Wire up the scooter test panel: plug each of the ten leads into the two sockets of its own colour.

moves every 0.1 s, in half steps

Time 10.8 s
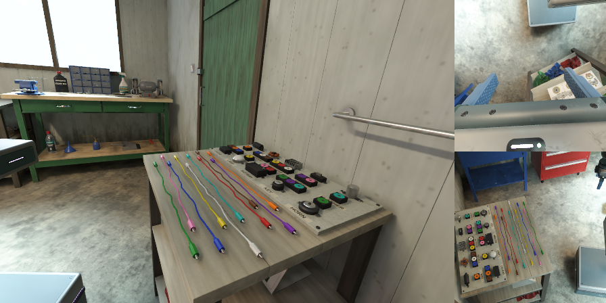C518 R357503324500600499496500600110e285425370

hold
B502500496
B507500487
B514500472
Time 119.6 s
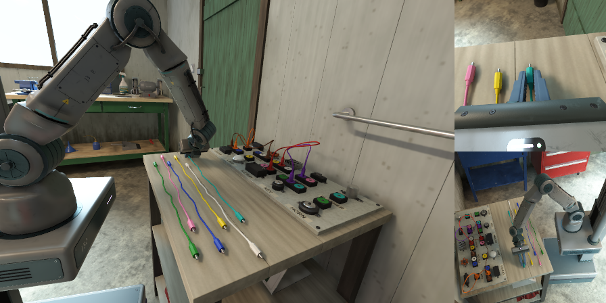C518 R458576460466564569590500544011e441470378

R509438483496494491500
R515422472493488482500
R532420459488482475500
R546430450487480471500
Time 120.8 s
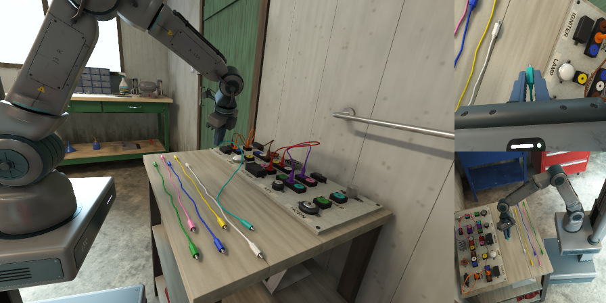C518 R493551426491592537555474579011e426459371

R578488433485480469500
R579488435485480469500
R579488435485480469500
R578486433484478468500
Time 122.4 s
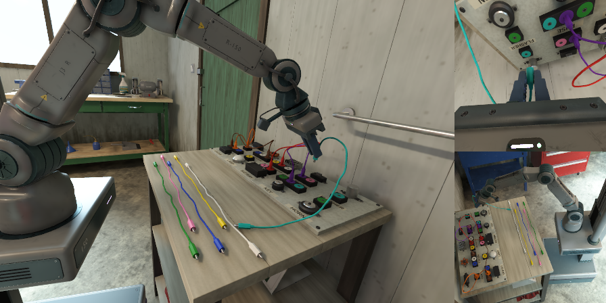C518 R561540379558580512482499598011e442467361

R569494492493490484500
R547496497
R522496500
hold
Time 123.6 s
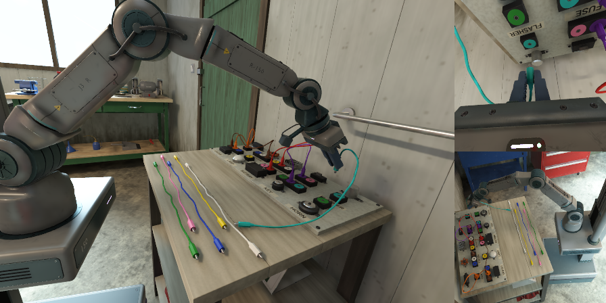C518 R576549380562578512479502598011e454478361

R531554506
R529554505
R528552505
R521544506
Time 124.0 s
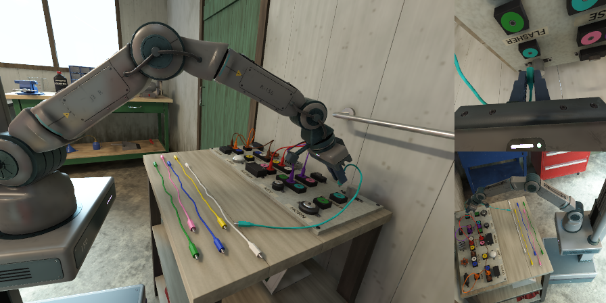C518 R581559381562578512479502598011e461487362

R516534503
R508516501
R502506498
hold
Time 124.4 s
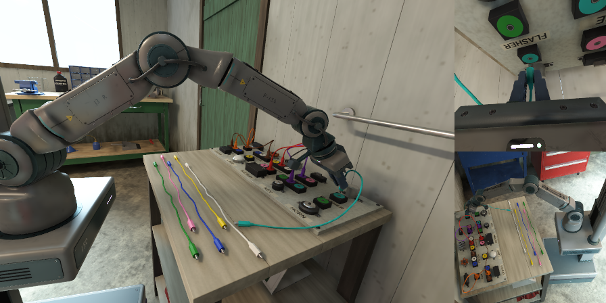C518 R583564381562578512479502598011e464490363

hold
hold
R500506502502500498500
R499512504502502498500
R500516502
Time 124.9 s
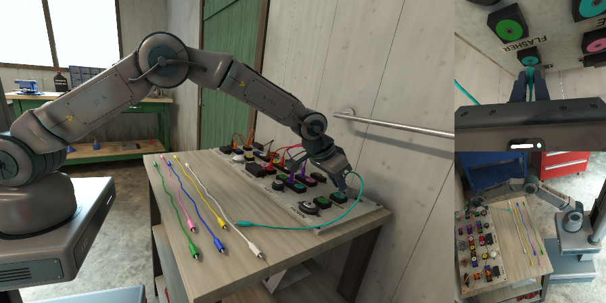C518 R583565382562577512479501598011e464490363

R500514502
R500514500
R500514500
R502520500
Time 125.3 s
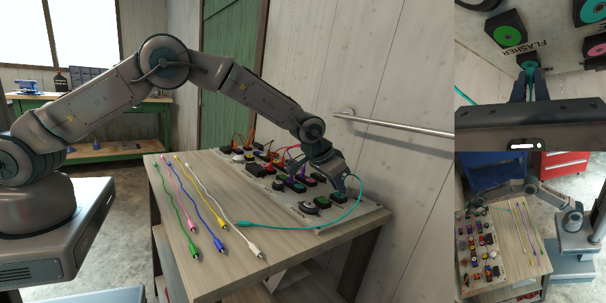C518 R583567382563577512480502598011e464491363

R502528500
R502534500
R502538500
R502536500
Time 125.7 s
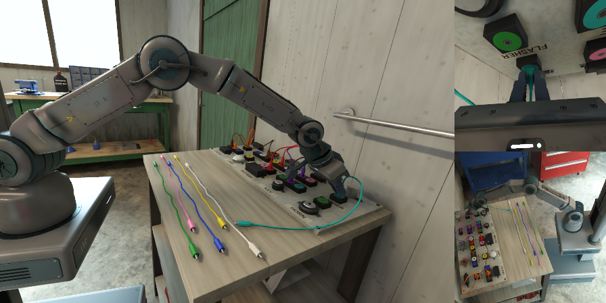C518 R583569382564576512480502598012e465492363

R502530500
R502520500
R500512500
R500504500
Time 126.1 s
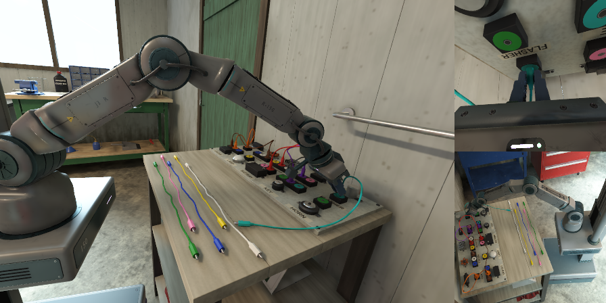C518 R583569382564576512480502598011e465491363

R500496500
hold
hold
R500496500500500500510
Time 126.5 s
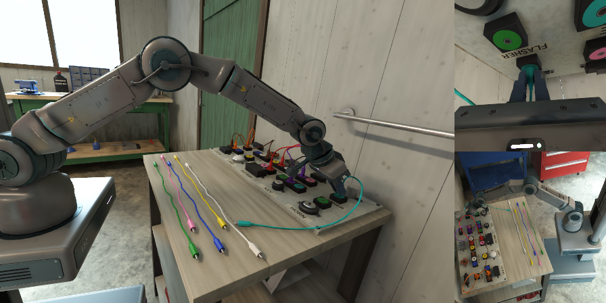C518 R583569382562577512480501598011e465492363

R500496500500500500506
hold
hold
R498498500
R488486498
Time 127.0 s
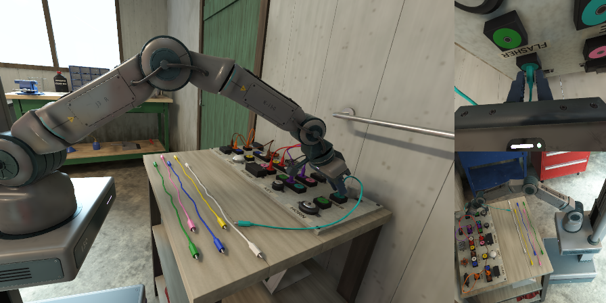C518 R583568382562577512479502598017e465491363

R478472496
R471454495
R469446494
R469440494499500508500
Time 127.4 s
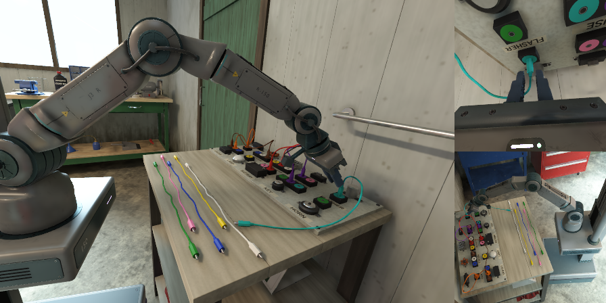C518 R579561381563577512480501598017e459484362

R471438495499502516500
R471440493497504526500
R465444489496504534500
R454458483497504540500
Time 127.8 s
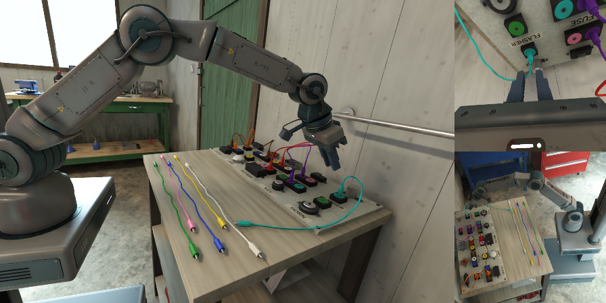C518 R572547379549587509482500598017e456481363

R445474478497504540500
R442492471497506538500
R441504469495506538500
R441516467495504540500
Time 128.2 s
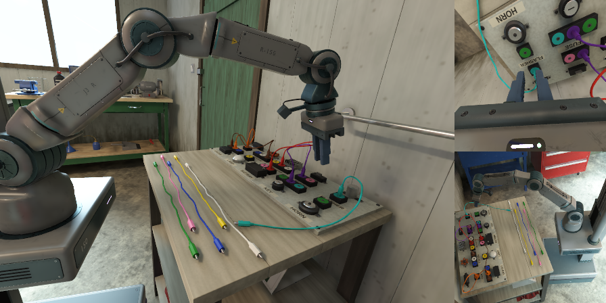C518 R560544374524597506486498599017e458482362

R441520467497504540500
R443522467497506540500
R443518467495506538500
R443520469495504538500
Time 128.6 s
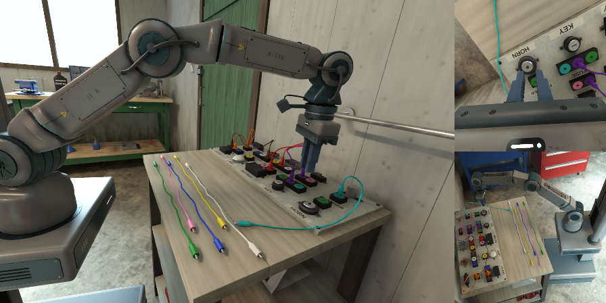C518 R548548367497600503491497600017e461486360

R441520469497504540500
R443522467497504540500
R445524467495506538500
R445526469495506538500
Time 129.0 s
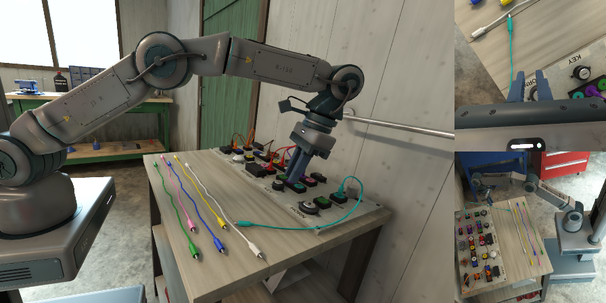C518 R536552361470595501495498600017e465492358

R444528471497504540500
R447532470497504540500
R449536470495506538500
R452540473495506536500
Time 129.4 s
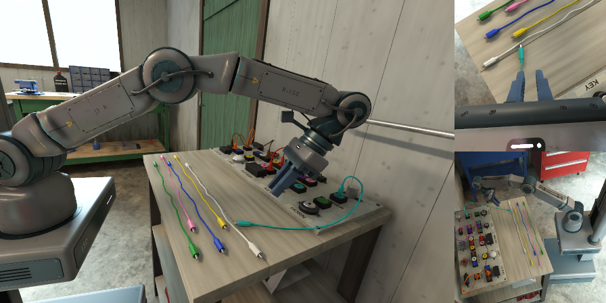C518 R525559355445584500500500600017e469498356

R454540475496504532500
R463534481498502522500
R472524485500500512500
R485514491499500504500
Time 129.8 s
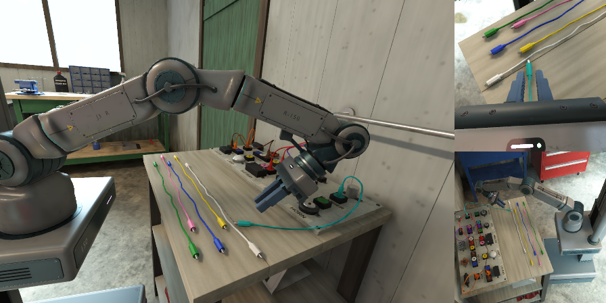C518 R517566351432573500501501600017e471502354

hold
hold
hold
R490514500
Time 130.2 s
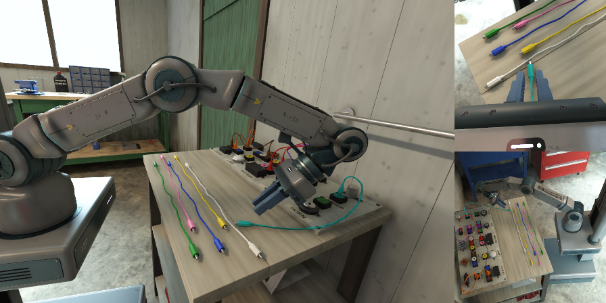C518 R516566350432573500502502600017e471501354

R482528501
R476538500
R478542500
R482538499
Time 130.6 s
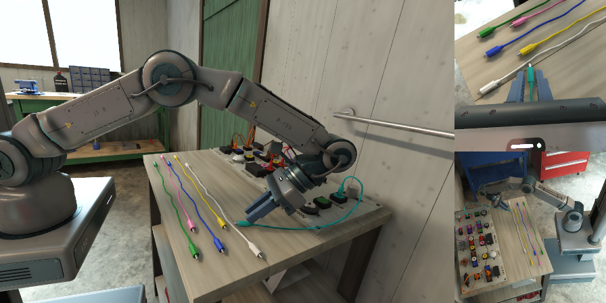C518 R512572350432573500501501600017e469499354

R490530500
R496516499
R498506500
R500502500502498500482
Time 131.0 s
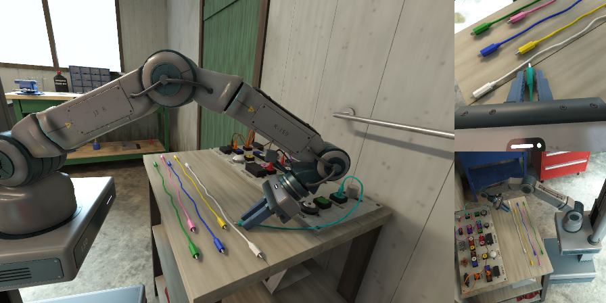C518 R510577350432573500501501600018e469499354

hold
R500504500500500500500
hold
hold
hold
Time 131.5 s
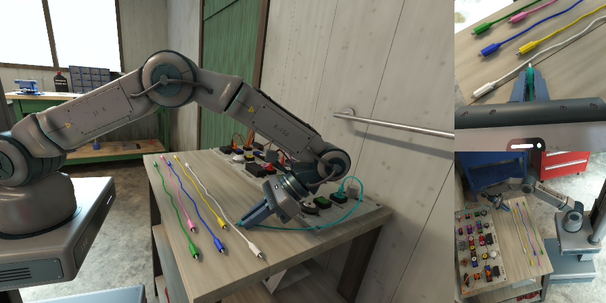C518 R510577350432573500501501600011e470499354

R502486502
R506468501500498498500
R512450500504496489500
R518444501508492481500
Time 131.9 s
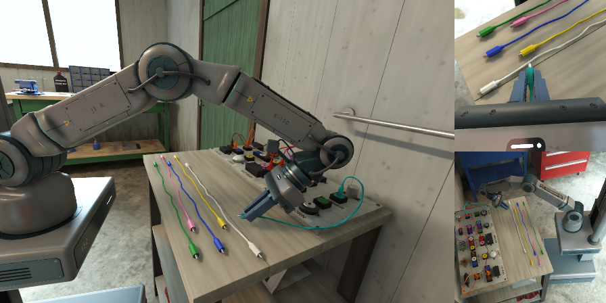C518 R512570350436577500499499600011e468496354

R524444504511490474500
R528446511512488470500
R531450518512486466500
R534456525513486464500
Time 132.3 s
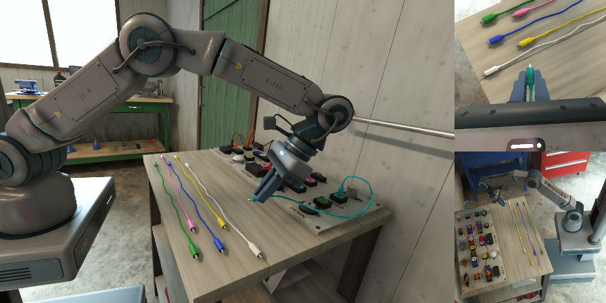C518 R518560353454589502489492599011e461486354

R537464531515486464500
R540472536514486466500
R541478540512486466500
R541482542512486466500
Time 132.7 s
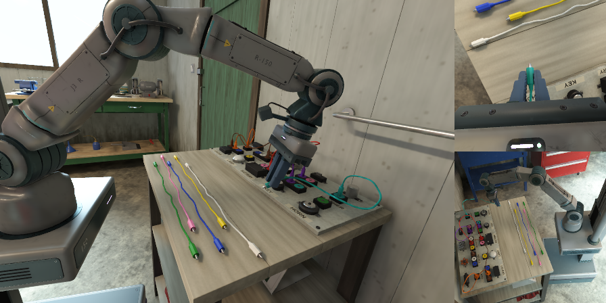C518 R527554360477597507476487596011e455479354

R539484544513486464500
R541488544515486464500
R540488546514486466500
R541488544514486466500
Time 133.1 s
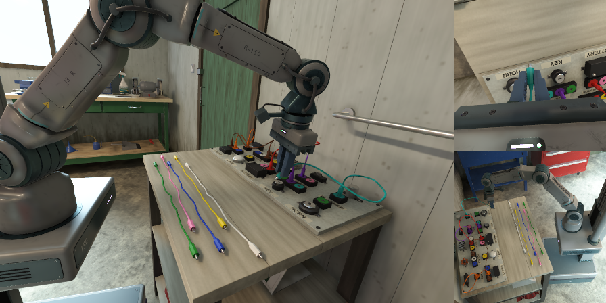C518 R535551370500599515463486592011e450474355

R541488544514488466500
R541486544513488464500
R540488546513486464500
R540488546513486464500
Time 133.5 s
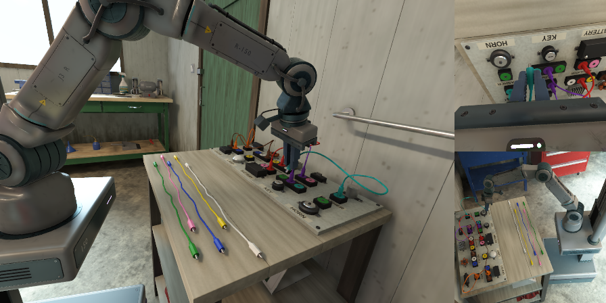C518 R544549379522594525451489586011e446471354

R541488544514486466500
R541488544514486466500
R541498544514486466500
R539510540513486464500
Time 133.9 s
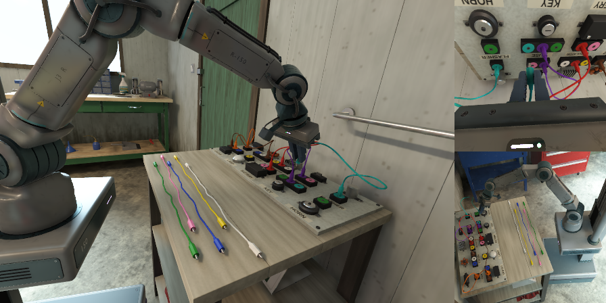C518 R552548388541583537440494580011e446470351

R531530532512486466500
R522544524512488468500
R515554515510492478500
R511556508506494487500
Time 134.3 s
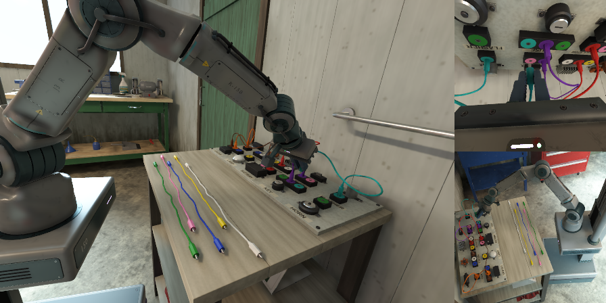C518 R557557393553571546433501575011e450475342

R507550505
R504540503
R502522502
hold
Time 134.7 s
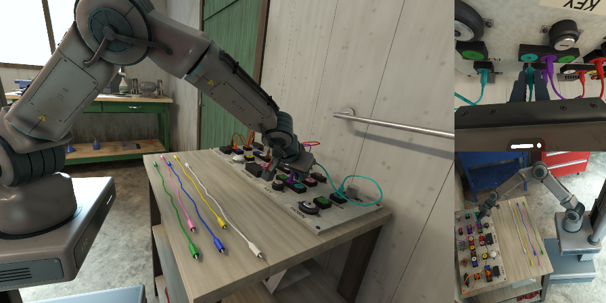C518 R558564393553570547433501574011e454480338

hold
hold
R498504500502500498500
R498508500
R498512498
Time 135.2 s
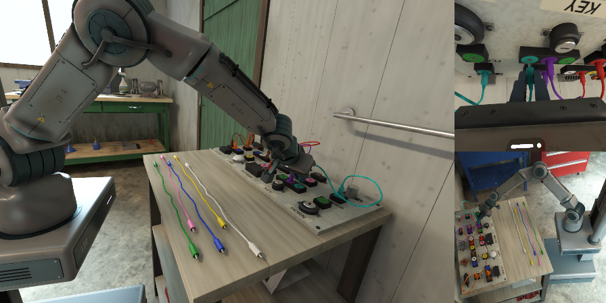C518 R557565393554569548433501574011e454481337

R498512502500500498500
R500516500
R500516498
R502520500
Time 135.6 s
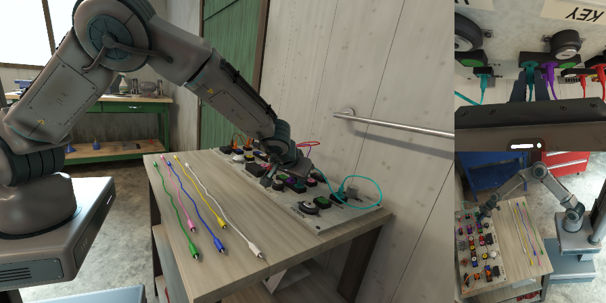C518 R557568393555568548433502574011e455482336

R500526500500500502500
R502530500
R502534500
R502528500
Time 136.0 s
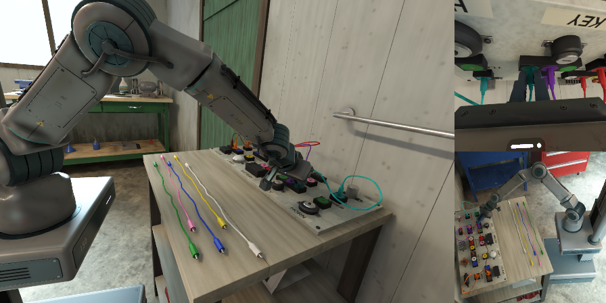C518 R557569393556567549433502574011e456484334

hold
R500520500
R500510500
R500502500
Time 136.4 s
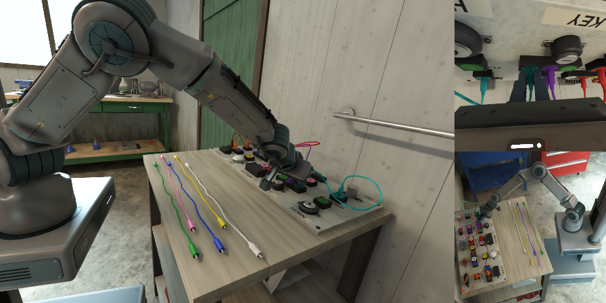C518 R557569393555568549433501574011e456484334

R500494500
hold
hold
hold
